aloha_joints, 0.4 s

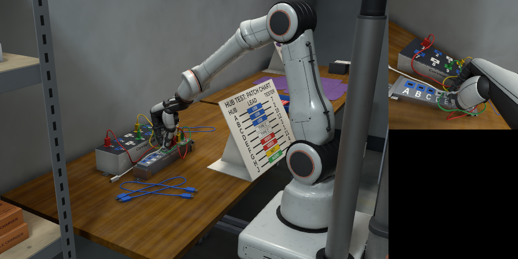R joints 14 11 117 -4 14 -5, 647 -125 961, 4 -3 -100, 97 -22 5, 0, tips 19 52 176, 23 76 178, 10 64 89, -14 61 80, -32 60 72. Torso joints 507. Base. Camera -224 1035 1560, 50 -79 -36, -84 -54 1
[0.244, 0.194, 2.038, -0.067, 0.250, -0.081, 0.00, 0.019, 0.052, 0.176, 0.023, 0.076, 0.178, 0.010, 0.064, 0.089, -0.014, 0.061, 0.080, -0.032, 0.060, 0.072, 0.507, 0.000, 0.000, 0.000]

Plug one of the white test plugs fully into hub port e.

[0.191, 0.188, 2.062, -0.613, 0.241, 0.446, 0.00, 0.022, 0.068, 0.171, 0.026, 0.062, 0.172, 0.009, 0.064, 0.089, -0.014, 0.061, 0.079, -0.031, 0.060, 0.072, 0.507, 0.000, 0.000, 0.000]
